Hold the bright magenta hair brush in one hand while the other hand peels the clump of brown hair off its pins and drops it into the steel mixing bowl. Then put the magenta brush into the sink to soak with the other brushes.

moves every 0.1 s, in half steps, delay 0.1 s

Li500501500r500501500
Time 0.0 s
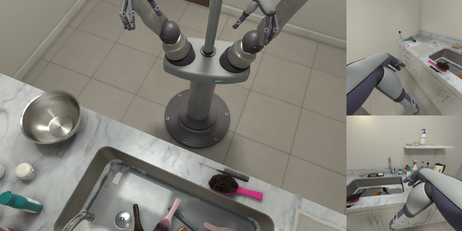C563 R472675436529581449425486435106t516488636i528615637m505616638r482616634 L568682426473589463419500558106t517512636i528385637m505384638r482384634

R501506490506496500500t500506501i499494501m500494500r501494500 L496506486504502499500t500494501i499506501m500506500r501506500
R505516474515490499500t500511501i499489501m500488500r501488500 L493512464512508496500t500489501i499511501m500512500r501512500
R509526456522484499500t500511501i499488500m500488500r501488500 L490520437519514494500t500488501i499513500m500512500r501512500
R511534444522476497500t500503500i500498500m500501500r500495500 L489528416525518494500t500488500i499511500m500512500r501512500
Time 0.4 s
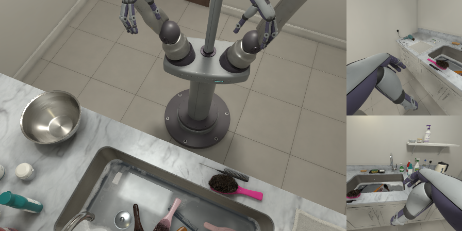C563 R473678433532584457429491430094t517496637i528606639m506607638r483607634 L567684421474592470421498562093t517504637i528394638m505393638r483393634

R511538438517470493500t500512501i500495501m500498500r500496500 L491534402525522494500t500489500i499510500m500512500r501512500
R509542436508468490500t500502500i500498500m500497500 L494536394523526495500t500489500i499511500m500512500r501512500
R510544434499466491500t500502500r500497500 L496536393520528496500t500489500i499511500m500512500r501512500
R509544436491466490500t500499499i500499499m500496500 L500534394518528498500t500490500i499511500m500511500r501510500
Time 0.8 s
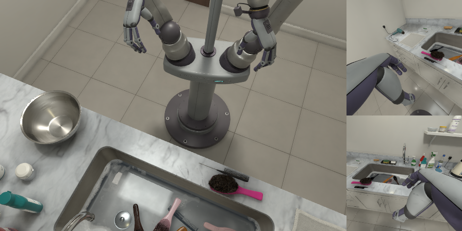C563 R476688419546586476449503414082t517503637i527601639m505603638r484601634 L565693398474597495435486575061t517488637i526410638m506410638r485410634

R512546434482468492500t500505500i500499500m500498500r500499500 L507536394513530498500t500492500i500505500m500505500r500505500
R511548436475474493500t501520500i499490501m500493500 L510538396509530499500t500498500i500504500m500503500r500503500
R511550436472478495500t500504500i500497500m500498500 L512540398507530498500t500498500
R514552433467482497500t500493499i500502499 L512544398507530498500t500496499i500505499m500503499
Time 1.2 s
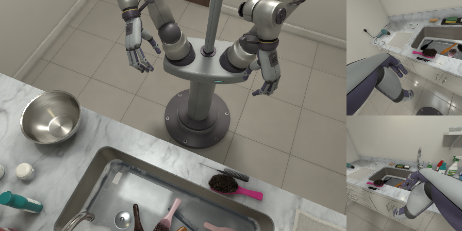C563 R479696406555580475467493406066t517514638i526595639m506598638r484601634 L567700379476597509450480584049t517482637i525417638m506416638r485416634

R516552434464490500500m500502500 L515546401504532499500t500498500i500501500m500501500
R516552434465496505500 L518546405500532500500i500499500
R514548441470502509500 L516544417498526499500
R509538456478506509500 L513534437498520499500
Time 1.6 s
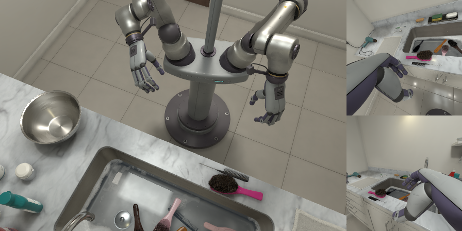C563 R483707391556572460474469408079t517504637i527600638m506599638r484600634 L570710358480596517471477593045t517479637i525418638m506417638r485416634

R512528466482506509500 L511528451497518501500
R512526466484506509500 L510528453497516501500
R511526468487508513500 L510530453496516499500
R512528466490510516500 L511534449496516499500
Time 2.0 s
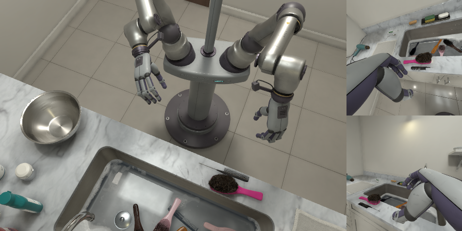C563 R484713383549570448473455415079t517503636i527600638m506599638r484600634 L573716347482597519484478596046t517479637i525417638m505417638r485416634

R512528464492512518500 L512536447496518499500
R515528463491514520500 L511542443494522498500
R519532458492516525500 L515554431492526499500
R521536452496518530500 L516566421492528499500
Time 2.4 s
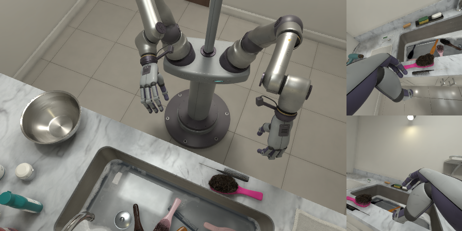C563 R487719374533572439472445421080t517503636i527600638m506599638r484600634 L575725335487597518499481598046t517479637i525417638m505417638r485416634

R519534451500520532500 L516570421490530499500
R517530457502520530500 L513572424488532498500
R515524467502518526500 L512572428486530497500
R510518476502512518500 L509570436487526495500
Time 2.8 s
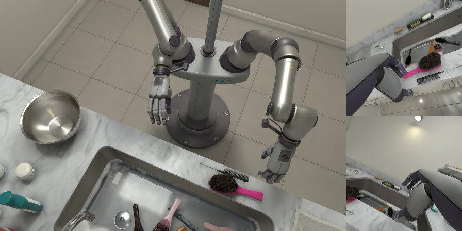C563 R489727364507576436475439425080t517503636i527600638m505599638r484600634 L579740318492599514522489597046t517479637i525417638m506417638r485416634

R504508489502506507500 L507552454489520496500
R501502498501502503500 L502534471492514499500
L502514488
hold
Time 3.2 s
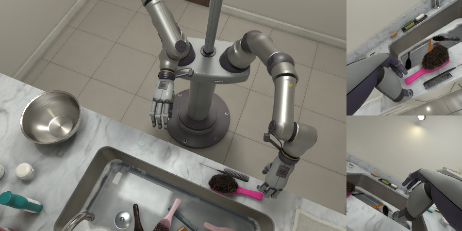C563 R490728362499577436475438426080t517503636i527600638m506599638r484600634 L580750309495600508535495594046t517479637i525417638m505417638r485416634

L500500500
hold
L492506497t500497500i500502500m500501500r500502500
L482516492t500493499i500504499m500502499
L468530483500502500500t500498500i500501500m500501500
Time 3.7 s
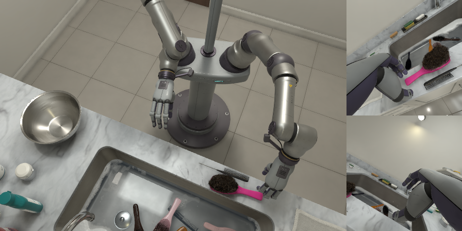C563 R490728362500577436475438425080t517503636i527600638m506599638r484600634 L580751308495600507534495594045t517479637i525418638m506418638r485417634

L454544474t500501500m500501500
L449554470501502498500i500499500
L458558475
L474552485
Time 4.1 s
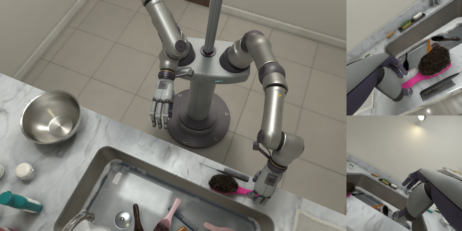C563 R490728362500577436475438426080t517503636i527600638m505599638r484600634 L571760303495600508536494593041t517477637i525419638m506419638r485418634

L489540494497500501500
L496534499
L500526500
L500520500
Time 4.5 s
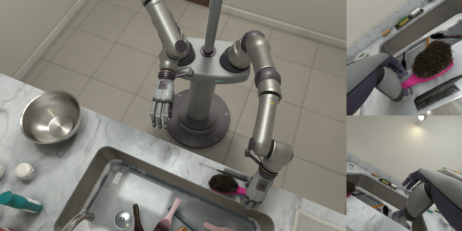C563 R490728362500577436475438425080t517503636i527600638m505599638r484600634 L567769301495600507536495593042t517477637i525419638m506419638r485418634

hold
R501500498 Lm500498502
Lm500497502
hold
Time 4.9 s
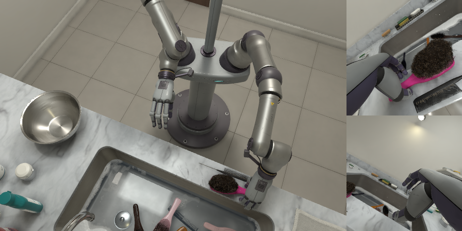C563 R490728362500577436475438425080t517503636i527600638m505599638r484600634 L567770301495600505536497593041t517477637i525419638m505421637r485418634

L503512503t500495500i500504501m500502502r500505500
L503510503t500489500i499509500m500508501r501511500
L503510503t500488500i499512500m500510501r501512500
Lt500488500i499513500m500512500r501513500
Lt500496500i499505500m500505500r500504500
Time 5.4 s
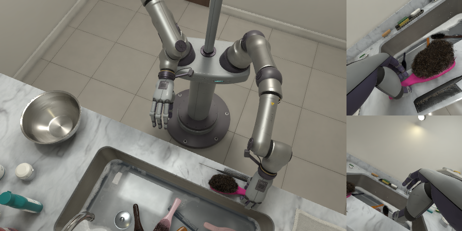C563 R490728362500577436475438425080t517503636i527600638m506599638r484600634 L567770301495600505536497593024t517468637i524428638m505427638r486428634

Lt501492497i500502498m500499499r500503499
Lt502481493i500506496m500501498r500500499
Lt502474490i499512495m500504498r500503499
Lt502477491r500505498
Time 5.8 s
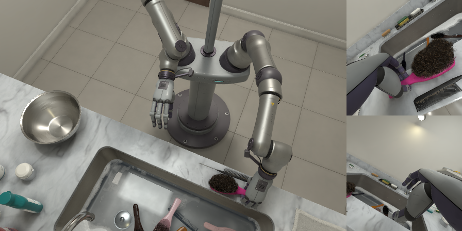C563 R490728362500577436475438425080t517503636i527600638m505599638r484600634 L567770301495600506536496593019t517466637i524431637m506430637r487431634

Lt501477492i499514496m500506499
hold
L501500503
L501484503
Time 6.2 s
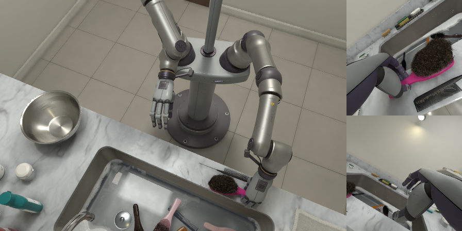C563 R490728362500577436475438425080t517503636i527600638m505599638r484600634 L567770301495600506536496593018t517465636i524431637m505430637r487431634

L489468507500504500500
L467458516495510502500
L446460528489514507500
L430472537484516509500
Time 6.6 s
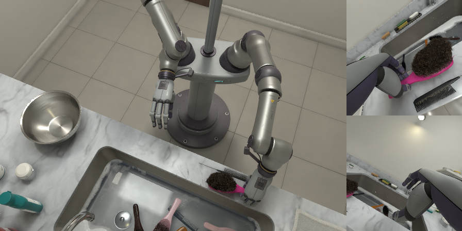C563 R490728362500577436475438425080t517503636i527600638m506599638r484600634 L564765303495600505539497592018t518465636i524431638m506430637r487431634

L424478544481516512500
L421480545478514516500
L421480545475512517500
L421484545473512516500
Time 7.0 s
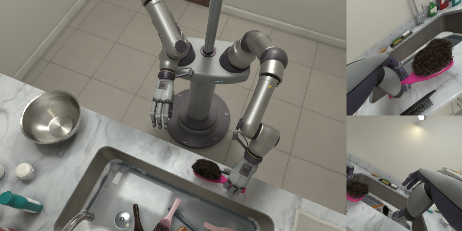C563 R490728362500577436475438425080t517503636i527600638m505599638r484600634 L548759311487599492549514586018t517465636i524431638m505430637r487431634

L421484545473512518500
L421484545474510521500
L422484543474508521500
L422482543472506520500
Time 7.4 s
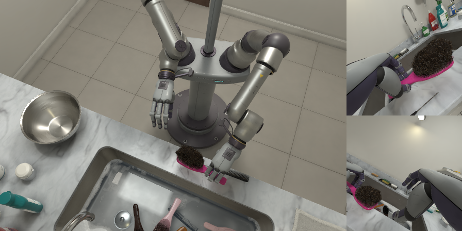C563 R490728362500577436475438425080t517503636i527600638m506599638r484600634 L530755319472593474553537576018t517465636i524431638m506430637r487431634

L426484542475506519500
L445488532482504517500
L464494519489504513500
L483498507
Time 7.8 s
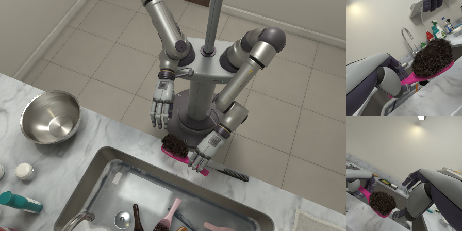C563 R490728362500577436475438425080t517503636i527600638m506599638r484600634 L514752327459582459549557565018t517465636i524431638m506430637r487431634

hold
L500498500500500500500
L500500500
Lt500477491m500506497
L500500500
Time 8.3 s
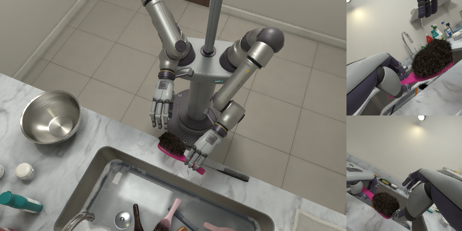C563 R490728362500577436475438425080t517503636i527600638m505599638r484600634 L512751328457580458549560564018t517465636i524431638m506430637r487431634

hold
R504508493t500507500i499494500m500495500r500495500
R513526481499500497500
R518544466497500497500t500507500i499494500m500495500r500495500
R516556455495500496500t500505500i499494500m500495500r500495500
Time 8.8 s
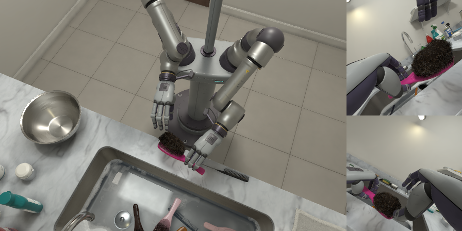C563 R491731360500577436475438426071t517508637i527595638m506596638r484597634 L512751328457580458549560564018t517465636i524431638m505431637r487431634

R507558454t500505500i499494500m500495500r500495500
R498550463t500505500i499494500m500495500r500495500
R494534475i500495500m500495499r500495500
R496516488t500504500i500495500m500495499r500495500
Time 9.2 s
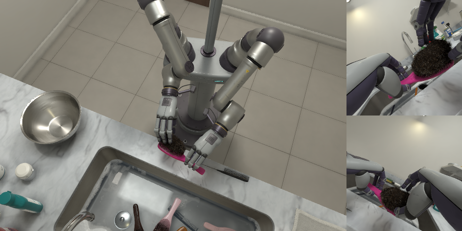C563 R493742351502576435474437427058t517514637i526588638m506590638r485591634 L512751328457580458549560564018t517465636i524431638m506431637r487431634

R499502497t500504500i500495500m500495500r500495500
Ri500496500m500496500r500495500 Lt499477492m500505498
Rt500504500i500496500m500496500r500495500
Ri500496500m500495500r500495500
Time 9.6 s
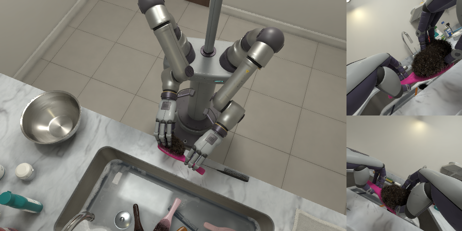C563 R492744350502576434473437427048t517519637i525582638m505584638r485585634 L512751328457580458549560564018t517465636i524431638m505431637r487431634

Rt499504500i500496500r500495500
Rt499504500i500496500m500496500r500495500
Rt500504500i500496500m500496500r500495500
Rt500504500i500496500m500496500r500495500
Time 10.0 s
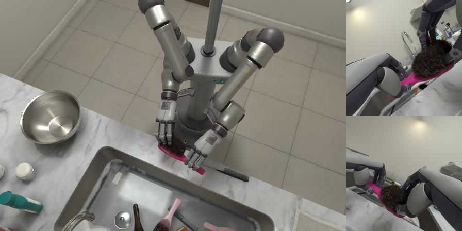C563 R493744350502576434473437427039t516523637i525577638m505579638r486578634 L512751328457580458549560564018t517465636i524431638m505431637r487431634

Rt500504500i500496500m500496500r500494500
Rt500504500i500496500m500495500r500495500
Rt500505500i500495500m500495500r500494500
Rt500505500i500495500m500495500r500494500
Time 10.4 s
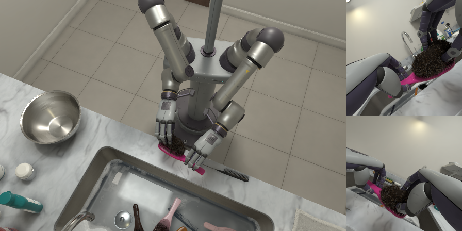C563 R493744350502576434473437427030t517526637i524573638m505573638r486571634 L512751328457580458549560564018t516465636i524431638m505431637r487431634

Rt500505500i500495500m500495500r501494500
Rt500505500i500495500m500495500r501494500
Rt500505500i500495500m500495500r501494500
Rt500506500i499494500m500495500r501494500
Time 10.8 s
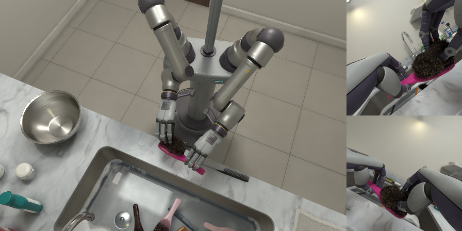C563 R493744350502576434473437427019t517531637i524567638m505567638r487564634 L512751328457580458549560564018t516465636i524432638m506431637r487431634

Rt500506500i499494500m500495500r501494500
Rt500507500i499494500m500494500r501494500
Rt500508499i499493499m500494499r501494499
Rt500509499i499492499m500494499
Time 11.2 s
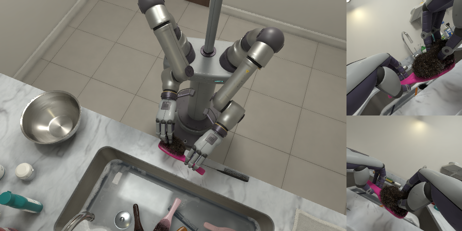C563 R493744350502576434473437427010t517536638i523562639m505562638r488556634 L512751328457580458549560564018t516465636i524432638m506431637r487431634

Rt500504499i499492498m500493499
Ri499494499r500499500
R502498501i500497499m500493499
R508492503t501520494i499490496m500496497
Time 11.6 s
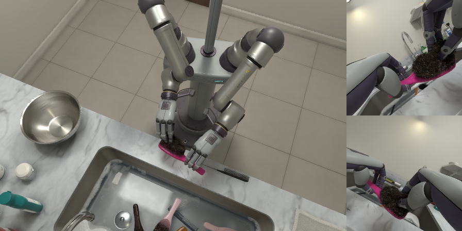C563 R493744350502575434473437427006t516535638i523557639m506558639r488553633 L512751328457580458549560564018t516465636i524432637m506431637r487431634

R513486505t503532489i499483493m500492495
R517484506t504539483i498479490m500490493 Lt502477491
R516484508
R516480508
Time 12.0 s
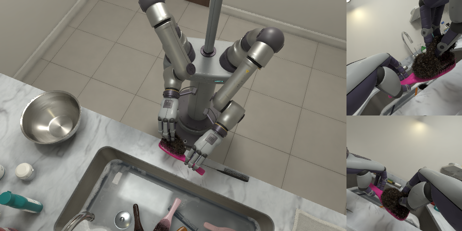C563 R496742351501575434474437427000t515542637i523556638m505556638r488552634 L512751328457580458549560564018t516465636i524432638m506431637r487431634

R516478508
R516472510t506532485
R511464512
R499456516
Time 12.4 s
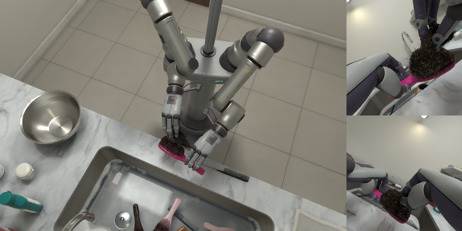C563 R499737352501575434474437427000t515543636i523556638m506557638r488552634 L512751328457580458549560564018t516465636i524432638m506431637r487431634

R490452518501500498500
R486452516
R485462514
R491480508
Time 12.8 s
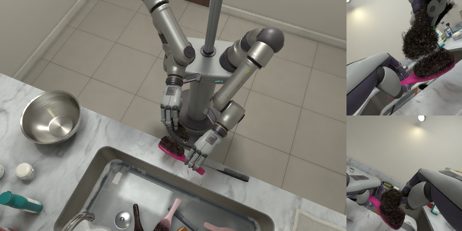C563 R497727356502575434473437427000t515543636i523556638m506557638r488552634 L512751328457580458549560564018t516465636i524432638m506431637r487431634

R497494501
hold
hold
R475500504497502501500
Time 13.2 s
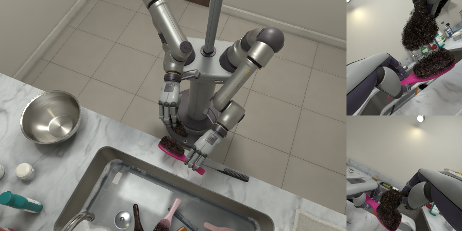C563 R496724357502575434473437427000t515543636i523556638m505557638r488552634 L512751328457580458549560564018t516465636i524432638m506431637r487431634

R448498510497504501500
R421498513496504501500
R404498516495506502500 L497500501
R394498519495508502500 L486500504498498499500
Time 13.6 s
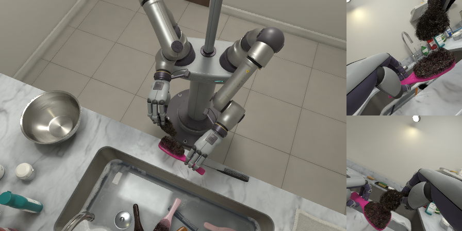C563 R483724359500574432472435429000t515543636i523556638m506557638r488552634 L512751328457580458549560564018t516465636i524432638m505431637r487431634

R392498518495508502500 L472500507496498499500
R390498517494510504500 L454502512494496498500
R392498518494510504500 L440502513494494498500
R390496517495510502500 L428502520495492496500
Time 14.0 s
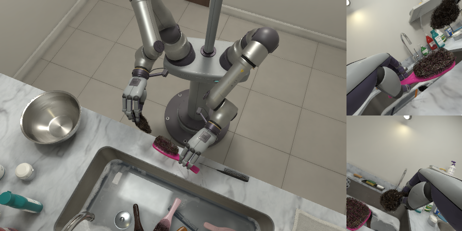C563 R460723363494571430469432434000t515543636i523556638m506557638r488552634 L505751330459579454548562563018t516465636i524432638m506431637r487431634

R392496518497510503500 L424502518495492496500
R392498518498512506500 L424502518495492496500
R395498517498512506500 L426502519496490499500
R395496517498510506500 L424500518498490499500
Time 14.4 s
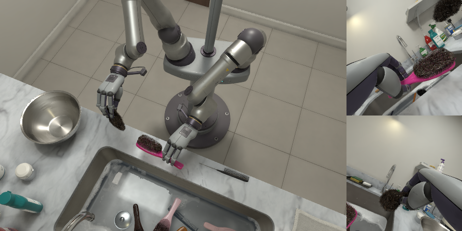C563 R436723366487569429466430438000t515543636i523556638m505557638r488552634 L488752334463578449545563563018t516465636i524432638m505431637r487431634

R395496517500510506500 L426502519501490498500
R395498517500512506500 L426502519503492499500
R392498518500512506500 L424502518504492501500
R392500518502510507500 L425502516506492502500
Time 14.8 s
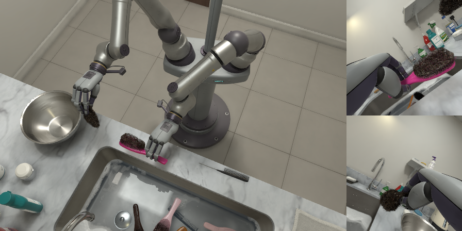C563 R412722370479568430464428441000t515543636i523556638m505557638r488552634 L472752338468578447541562567018t516465636i524432638m506431637r487431634

R395502517504510506500 L426502517508494503500
R396512515506510506500 L429500516509496503500
R400524514507508504500 L436500514509498503500
R404544514511508504500 L450500510508500503500
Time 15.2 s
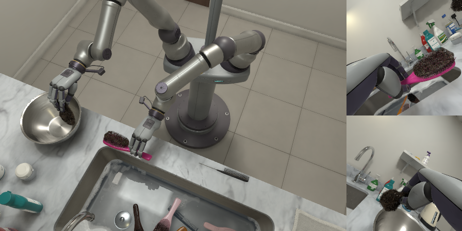C563 R389724374471570434463429440000t515543636i523556638m505557638r488552634 L456752341469581450536559572018t516465636i524432638m506431637r487431634

R415560513514506503500 L468500508505500504500
R427576509515504499500 L484500503
R440582507516500495500
R458572505516500497500 L500500500
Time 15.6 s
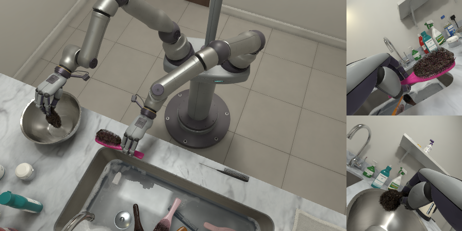C563 R371738376470577443461436434000t515543636i523556638m505557638r488552634 L450753343468582452535557574018t517465636i524432638m506431637r487431634

R473552505511500498500
R487526502
hold
hold
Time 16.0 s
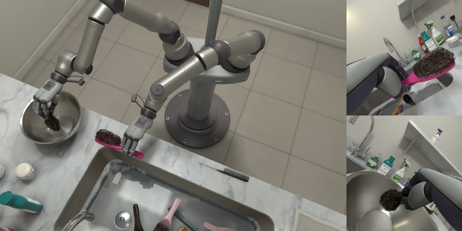C563 R366748377472581449461441429000t515543636i523556638m506557638r488552634 L450753343467582452535557574018t517465636i524432638m506431637r487431634

hold
Rt506531486i498480491m500491495r500501500 Lt502478492
R500496500t503514495i500496498m500505500r499513503
Rt502479503i503528503m500525503r497534504
R500496500t502454501i504546501m500544500r495551500
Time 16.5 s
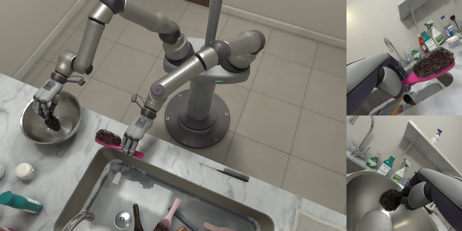C563 R366747377471581448461441429000t514543636i523557639m506560639r488556635 L450753343467582452535557574018t517465636i524432638m505431637r487431634

Rt502450499i504540499m500538498
R503494499t500468497i503527496m500521498
R513486498496498499500t500489498i501511497m500511498r499508498
R529472495492494499500t500499500i500504499m500505499r500503499
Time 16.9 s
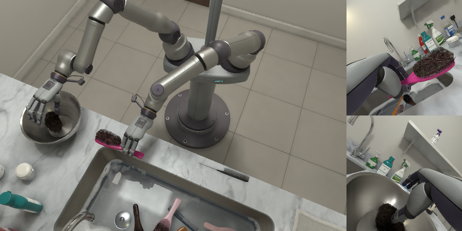C563 R366747377471581448460441429093t517495637i527605639m505604639r483606635 L450753343467582452535557574018t517465636i524432638m505431637r487431634

R545454492485490499500
R559436488482488498500t500501500
R572440487483486494500
R584452484484482490500
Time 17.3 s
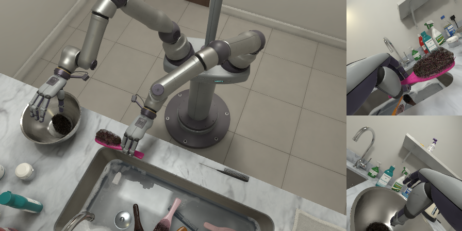C563 R375737375476576439464435433099t517494637i528609638m506609638r483609634 L450753343467582452535557574018t517465636i524432638m505431637r487431634

R586476483487480487500
R592496479490478486500
R590520478495478484500
R587534479498478480500
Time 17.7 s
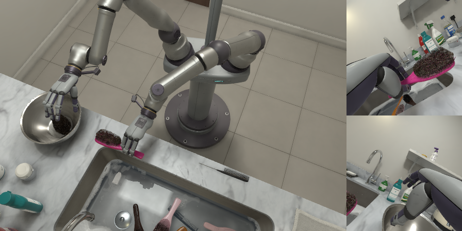C563 R395730371491571430468431435098t517494637i528609638m506609638r483609634 L450753343467582452535557574018t517465636i524432638m506431637r487431634

R585542480499478478500
R586546479500478477500
R579550472501482479500
R572552463501486484500
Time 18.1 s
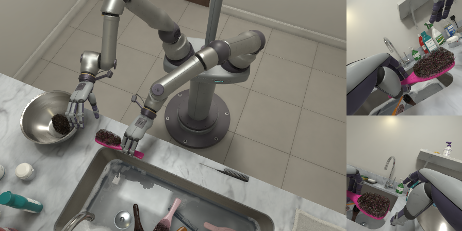C563 R415739366513570429468435431098t517494637i528609638m505609638r483609634 L450753343467582452535557574018t517465636i524432638m505431637r487431634

R554554453501490490500
R533554448
R514548454
R502536469
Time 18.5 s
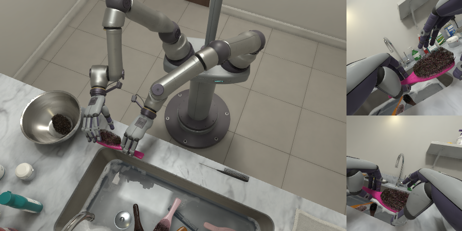C563 R427750357524569431468439428098t517494637i528609638m506609638r483609634 L450753343467582452535557574018t517465636i524432638m505431637r487431634

R497520484
R498506495
hold
hold
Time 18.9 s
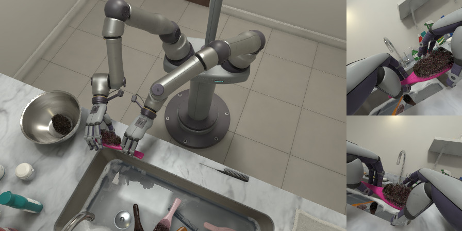C563 R428755353524569431468438428098t517494637i528609638m506609638r483609634 L450753343467582452535557574018t517465636i524432638m505431637r487431634

Rt500506500i500495500m500495500r500495500
R502500501t500512500i499490500m500489500r501490500 Lt501478493r500506498
Rt500512500i499489500m500488500r501489500
Rt500511500i499490500m500488500r501489500
Rt500511500i499490500m500488500r501489500
